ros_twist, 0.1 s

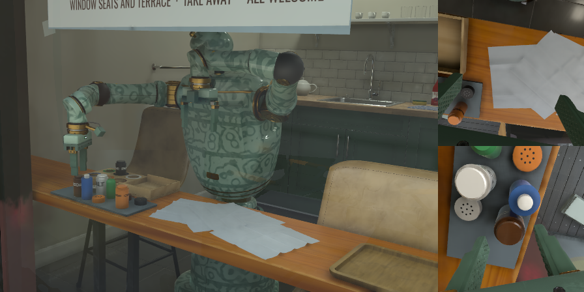R 630 -185 97, -1 0 -100, 87 50 -1, 54. L 394 120 254, 0 0 -100, 0 100 0, 110. Base. Camera 1525 1072 474, -78 -60 -19, -61 79 4

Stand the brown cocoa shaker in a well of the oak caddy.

right_twist: {linear: {x: -0.004, y: -0.008, z: -0.080}, angular: {x: 0.00, y: 0.00, z: 0.00}}
right_gripper: {position: 0.054}
left_twist: {linear: {x: 0.000, y: 0.000, z: 0.000}, angular: {x: 0.00, y: 0.00, z: 0.00}}
left_gripper: {position: 0.110}
cmd_vel: {linear: {x: 0.000, y: 0.000}, angular: {z: 0.00}}
